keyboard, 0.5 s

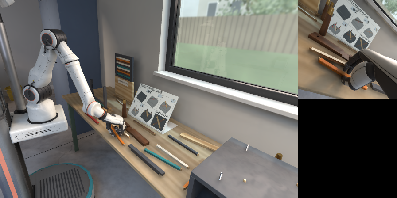R -194 677 981, 8 100 5, 85 -9 52, 20, tips 21 45 177, 34 86 178, 9 86 178, -14 57 94, -31 55 85. Base. Camera 1461, 2 38 93, 100 -5 0

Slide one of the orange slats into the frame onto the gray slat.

> f1 x20 thumb 4 35 -16 index -3 -15 -7 middle -1 -15 -8 ring 0 1 -7 little 1 2 -6
